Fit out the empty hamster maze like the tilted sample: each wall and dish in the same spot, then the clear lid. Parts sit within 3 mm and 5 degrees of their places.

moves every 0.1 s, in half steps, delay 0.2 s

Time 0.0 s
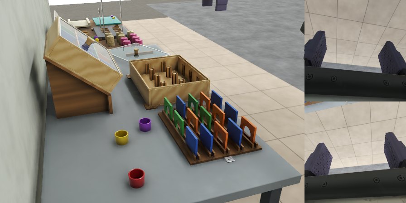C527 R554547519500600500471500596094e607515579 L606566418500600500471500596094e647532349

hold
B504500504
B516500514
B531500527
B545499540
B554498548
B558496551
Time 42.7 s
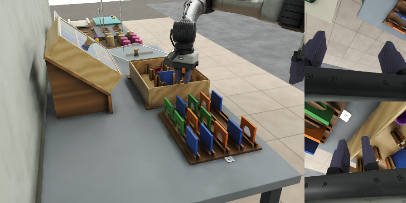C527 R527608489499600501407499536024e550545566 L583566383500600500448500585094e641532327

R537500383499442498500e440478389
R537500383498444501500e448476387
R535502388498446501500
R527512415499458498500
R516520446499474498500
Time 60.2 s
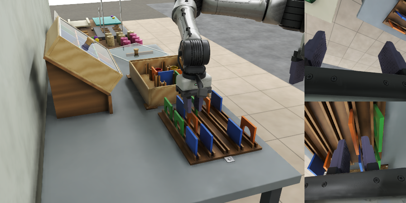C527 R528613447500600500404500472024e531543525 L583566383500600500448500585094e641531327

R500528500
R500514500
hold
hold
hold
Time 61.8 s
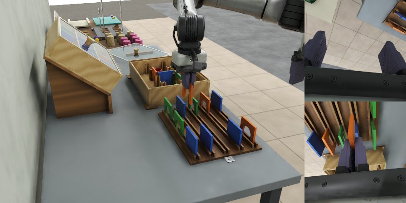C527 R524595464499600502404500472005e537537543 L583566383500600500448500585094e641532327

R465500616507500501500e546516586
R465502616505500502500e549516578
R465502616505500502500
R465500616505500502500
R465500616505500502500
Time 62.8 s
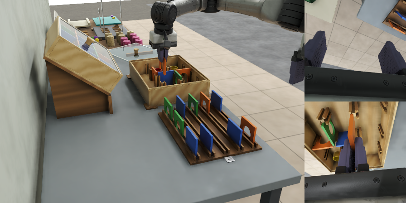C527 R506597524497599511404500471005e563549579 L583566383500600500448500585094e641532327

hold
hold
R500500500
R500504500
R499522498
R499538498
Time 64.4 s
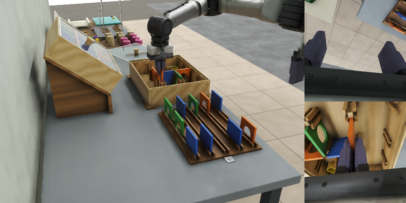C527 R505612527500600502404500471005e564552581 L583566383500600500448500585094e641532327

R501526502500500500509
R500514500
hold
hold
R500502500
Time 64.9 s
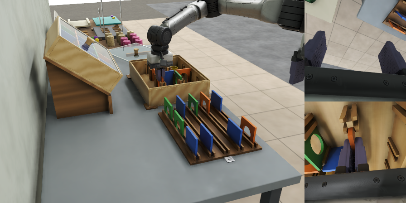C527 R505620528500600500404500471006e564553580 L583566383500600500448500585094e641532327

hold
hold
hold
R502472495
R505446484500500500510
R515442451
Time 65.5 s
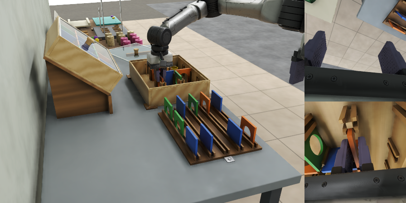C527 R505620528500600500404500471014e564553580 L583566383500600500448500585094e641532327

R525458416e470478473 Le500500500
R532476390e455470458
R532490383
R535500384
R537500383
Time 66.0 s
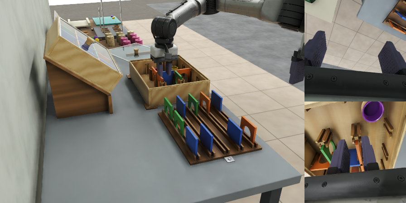C527 R510608508500600500404500471024e555547572 L583566383500600500448500585094e641532327

R537502383
R535502384e445476414
R534500382e447476406
R535500384e452478398
R536500381
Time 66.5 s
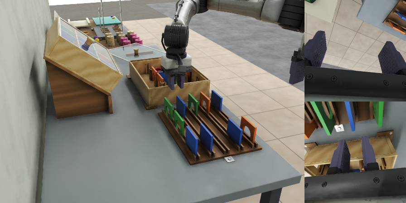C527 R520608477500600501404500471024e540541550 L583566383500600500448500585094e641531327

R534500382
R534500382
R535500384e478494387
R535498384e486492385
R534502389e493496390
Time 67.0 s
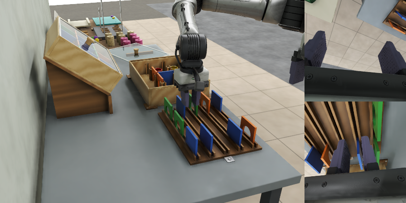C527 R529609446500600501404500471024e531539521 L583566383500600500448500585094e641532327

R527512415
R517520448
R507516478
R502506495
hold
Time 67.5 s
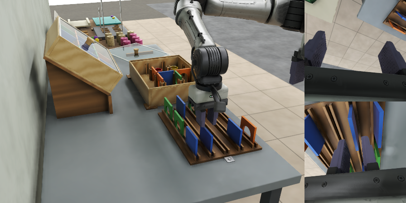C527 R536611424500600501404501471024e530540501 L583566383500600500448500585094e641532327

hold
R500520500
R501538502498502501476
R501540502
R500528500500500500500
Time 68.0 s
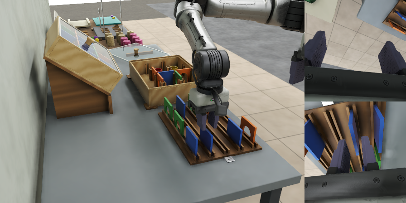C527 R536614423500600500404500471024e530543500 L583566383500600500448500585094e641532327

R498514501
hold
R500500500
hold
hold
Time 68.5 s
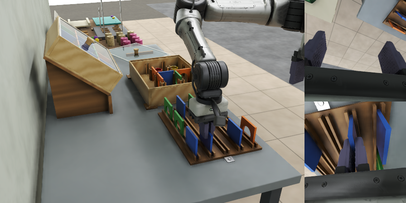C527 R536619424500600500404500472005e530545500 L583566383500600500448500585094e641532327

hold
R500470500
R499436503500504500500e503462510
R497404506501520502500e506444515
R496394518503534501500e509438525
R489420556504546500500e508452557
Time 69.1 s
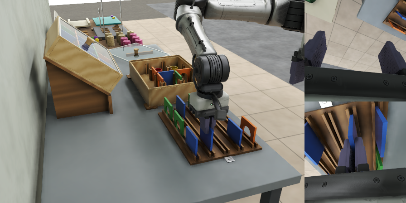C527 R536610424500600500403500475005e530538502 L583566383500600500448500585094e641532327

R481456596504552500500e507474594
R476484620504554498500e510492612
R474496625505552497500e516502614
R476502624505550497500e523508615
R476502624504552500500e531512617
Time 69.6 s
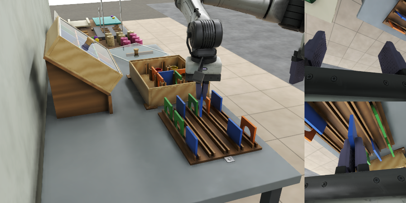C527 R532595441500600502401500514005e532531520 L583566383500600500448500585094e641532327

R474502625504552498500e538520613
R474502625505552497500e544524612
R476502624505550497500e550530607
R476502624505550497500e556532600
R476502624503552496500e561538592
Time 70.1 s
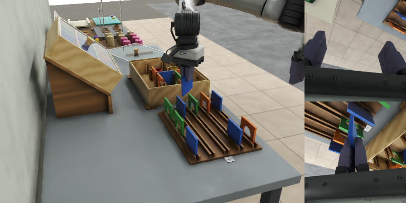C527 R525595478504600505421500562005e544537556 L583566383500600500448500585094e641531326

R475500622503552496500e564538586
R475502622503550496500
R476502615503548496500
R482514589504538498500
R488522558504524498500
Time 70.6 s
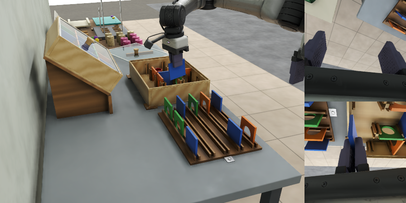C527 R519596510510599504457501590005e561547578 L583566383500600500448500585094e641532326

R494518526502510499500
hold
R498500501
hold
R500500500
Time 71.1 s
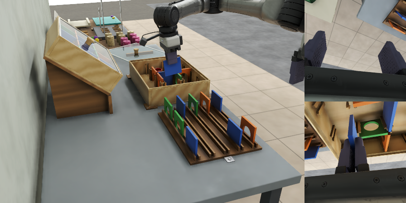C527 R517599521512599503472500596005e565550581 L583566383500600500448500585094e641532327

R499506498
R496514497
R497524499502500499500
R500530500
R500530500
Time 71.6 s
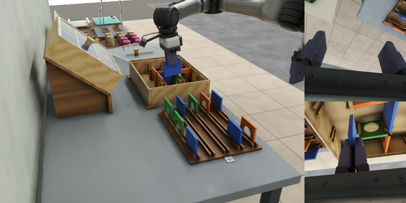C527 R516601521512599503472500596005e564550580 L583566383500600500448500585094e641532327

R500524500
R497518499499500503500
R496512497498500505500
R499512498497500511500
R505518502495500516500
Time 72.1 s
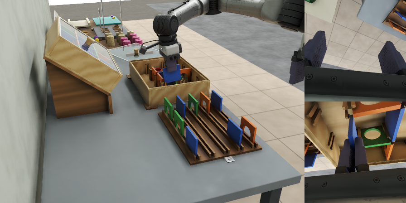C527 R516608521511599504472500596005e564551580 L583566383500600500448500585094e641532327

R505530502495500516500
R504540503497500511500
R503542501
R500538500498500501510
R500526500500500500509
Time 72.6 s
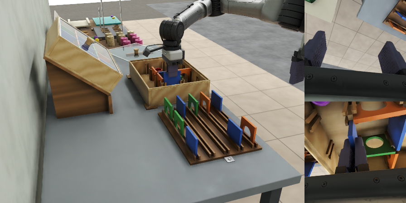C527 R517615521500600501472499596005e567553583 L583566383500600500448500585094e641532327

R500514500
hold
R500502500
hold
hold
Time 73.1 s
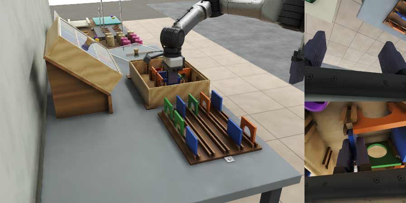C527 R517620521500600501472499596014e566553582 L583566383500600500448500585094e641532327

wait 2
R500468500
R503440494500494500510
R518440461498476501500
R534462423500456500500
R545482394500446500500
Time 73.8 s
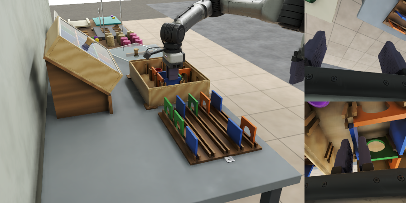C527 R518612520500600501468499595014e567552582 L583566383500600500448500585094e641532327

R551494384500442500500
R555500382500442500500e429464422
R554500380499442498500
R552498381499442498500
R554500380499444498500
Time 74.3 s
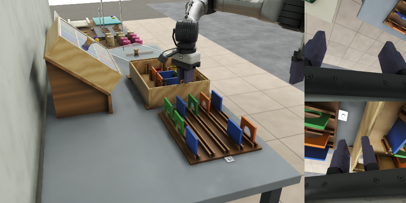C527 R530609491499600501426499567024e550544565 L583566383500600500448500585094e641532327

R556500379500444500500
R554500380500442500500e444478371
R554500380499442498500e454480368
R552500381499442498500e465484367
R552500381497442499500e477490360
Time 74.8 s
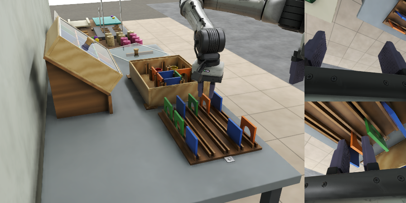C527 R544608460499600501402499521024e534538533 L583566383500600500448500585094e641532327

R552502386497446499500
R540512410499458498500
R526522443500472500500
R511516474498486501500
hold
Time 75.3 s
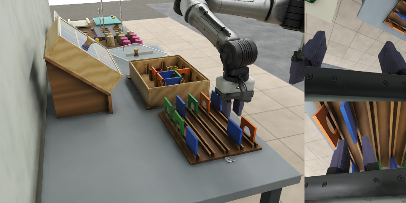C527 R557610432500600501403500475024e530538503 L583566383500600500448500585094e641531327

hold
hold
R500520500
R501538502500500500476
R501540502
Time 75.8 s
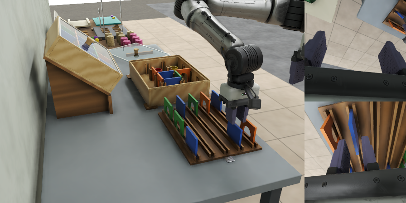C527 R558612430500600500404500472024e530540502 L583566383500600500448500585094e641531326

R500528500
R500514500
hold
hold
hold
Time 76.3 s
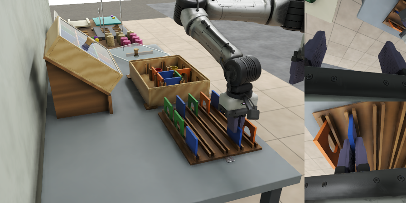C527 R558619430500600500404500472005e530544501 L583566383500600500448500585094e641531327

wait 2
R498472501500502500500e502476504
R498438501500506500500
R497404504500518500500
R496394518500534500500
R487418557502546499500e510452574
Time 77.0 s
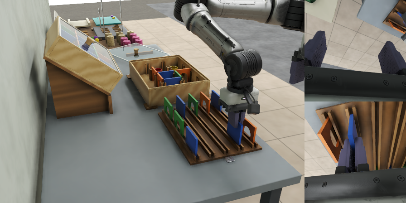C527 R558613430500600500404500473005e530539502 L583566383500600500448500585094e641531326

R479456595502552499500e513474609
R473484619500554500500e518498631
R473496623500552500500e525510641
R473502623502552499500
R471502624502552499500
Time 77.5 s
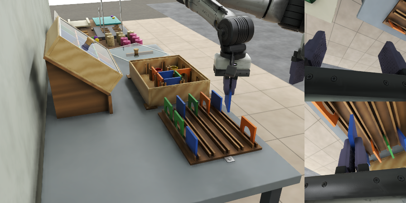C527 R553595451500600499402500518005e535531532 L583566383500600500448500585094e641532327

R471502624502552499500
R471502624500552500500
R471502624501552502500
R471502624502552499500
R471500624502552499500
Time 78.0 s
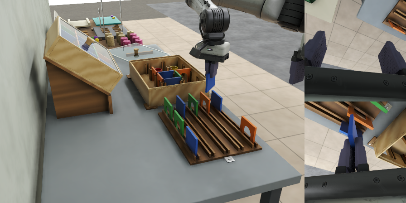C527 R545595484500600499421501562005e552542568 L583566383500600500448500585094e641532326

R471500624503552501500
R471502624503552501500
R473506619502548499500e594560556
R478516591500536500500
R486526555501524502500
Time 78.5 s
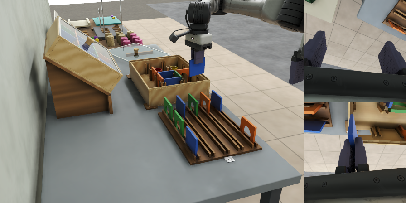C527 R539595513500600500454500589005e573555587 L583566383500600500448500585094e641532326

R492520527503512501500
R496508509
hold
hold
R499516498
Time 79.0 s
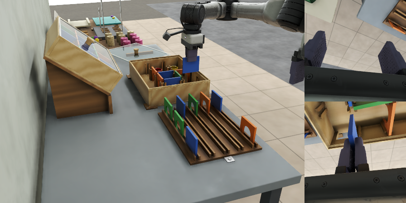C527 R536599527500600500472500596005e584561592 L583566383500600500448500585094e641532327

R499530498
R502532499
R505526502
R505524502
R503526501
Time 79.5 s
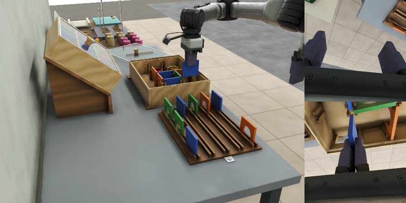C527 R536605526500600500472500596005e584561592 L583566383500600500448500585094e641532327

R500534500e499504498
R500542500e495502496
R500548500e496502497
R500546500500500500510e495494498
R499532498500498500509
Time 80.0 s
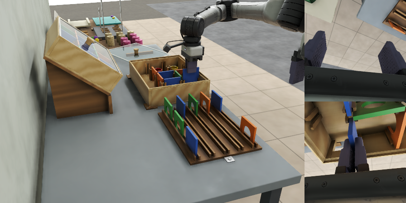C527 R536614527500600500472500596005e584562592 L583566383500600500448500585094e641532327

R500516500
hold
hold
R500500500
hold
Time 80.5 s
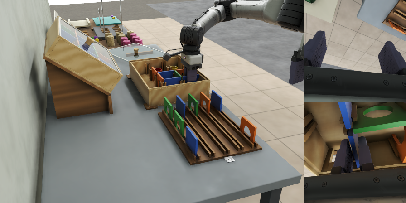C527 R536620527500600500471500596015e583560592 L583566383500600500448500585094e641532327

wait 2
R500470500
R503442494500496500510
R514442458500476500500
R525460421500456500500
R535480393500444500500
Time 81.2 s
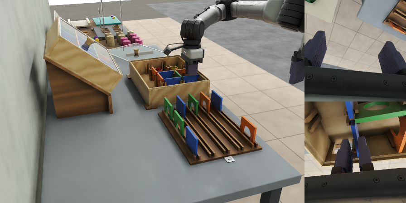C527 R538611523500600500465500594017e582559591 L583566383500600500448500585094e641532326

R540494381500442500500
R546500378500442500500
R545500376499442498500e389442398
R543500377499442498500
R541500378500442500500
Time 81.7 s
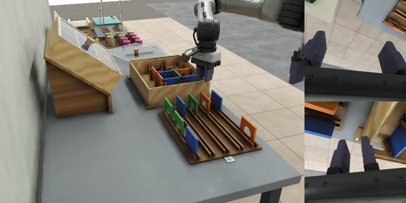C527 R548608493500600501423499563024e555547572 L583566383500600500448500585094e641531327

R545502376499442498500
R545500376497442499500e430466349
R545500376497444499500e445470343
R541500378499444498500e462478344
R542500375499442498500e474488346
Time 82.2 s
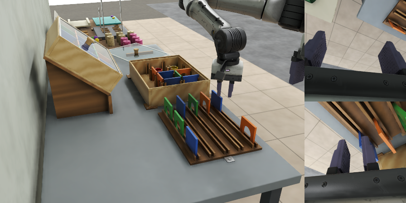C527 R560608460500600501401499516024e534537533 L583566383500600500448500585094e641532327

R540502381497444499500e489494356
R532510408498458501500
R520520439498472501500
R510516472
R502506492499496498500
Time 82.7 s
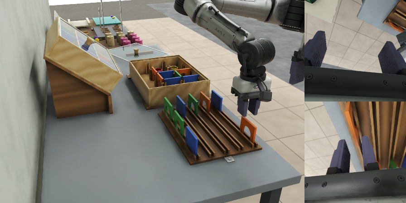C527 R568610436500600501403500475024e531535504 L583566383500600500448500585094e641532327

hold
R497500499500500500500
R500504500
R500520500
R498536501500500500476
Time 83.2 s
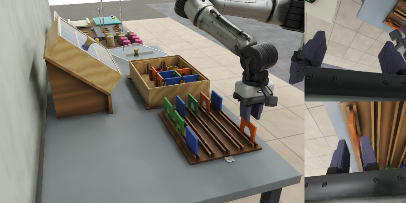C527 R569612433500600500404500472024e531537499 L583566383500600500448500585094e641532327

R498538501
R500528500
R500514500
hold
hold
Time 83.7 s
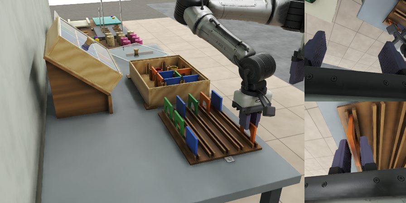C527 R569619433500600500404500472010e530542498 L583566383500600500448500585094e641532327

hold
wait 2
R500468500
R498434501
R494402510e509436529
R488394524e510434552
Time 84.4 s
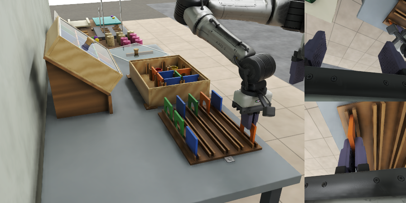C527 R569615433500600500404500472005e530538500 L583566383500600500448500585094e641532327

R470420559e510456590
R454460595e510490629
R445486618e519510649
R443498619e529520655
R442502617e541530648
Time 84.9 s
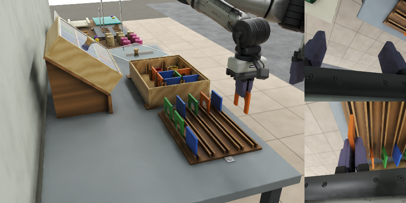C527 R563596445500600500404500472005e533529518 L583566383500600500448500585094e641532326

R442502617e553536642
R443502619e565540638
R442502620
R441500618
R442502617
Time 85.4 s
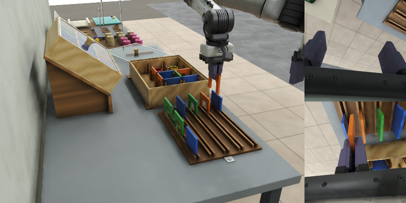C527 R548595476500600499404500472005e545537557 L583566383500600500448500585094e641532326

R441502618
R443504614
R458516586
R473526555
R486520525
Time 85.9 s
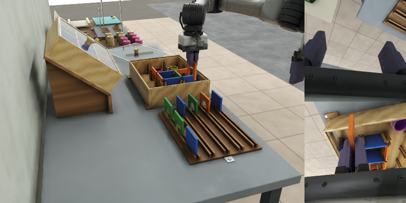C527 R532596510500600499404500472005e569552584 L583566383500600500448500585094e641532327

R495508507
hold
R498500501
R498502501
R500516500
R502530499
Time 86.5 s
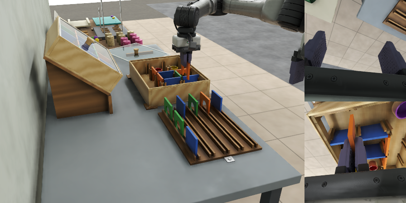C527 R529599515500600500404500472005e570554585 L583566383500600500448500585094e641532327

R503532496500498500500
R502528495
R500524496
R499526498
R500534500
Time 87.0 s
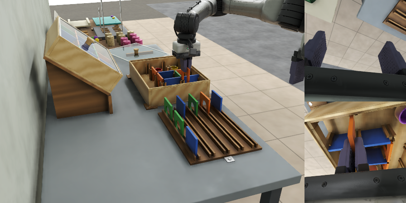C527 R530606514500600500404500471005e570554585 L583566383500600500448500585094e641532327

R500544500498500501500
R498546501
R499544503500500500510
R500532500500500500508
R500516500
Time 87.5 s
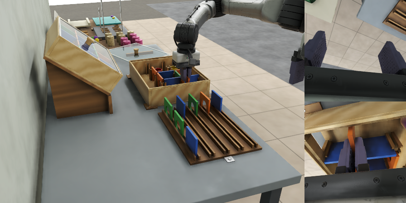C527 R529617514500600500404500471005e568554584 L583566383500600500448500585094e641532327

hold
R500502500
hold
R500500500
hold
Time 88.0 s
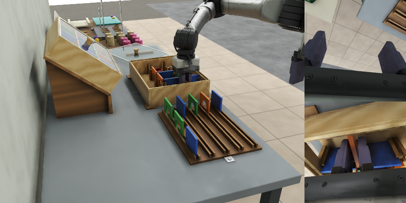C527 R529620514500600500404500471013e568554583 L583566383500600500448500585094e641532327

hold
hold
R501474497
R505450488500500500511
R517444459
R527452427
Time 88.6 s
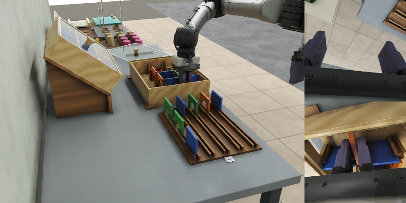C527 R530616514500600500404500471013e568554584 L583566383500600500448500585094e641532327

R535472404
R540492397e426466431
R542500396e422462415
R539502400
R530512425
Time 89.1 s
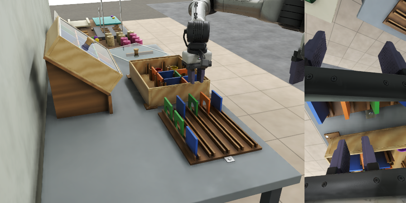C527 R539608489500600500404500471024e552546569 L583566383500600500448500585094e641531327

R518520454
R507516480
hold
R500500500
hold
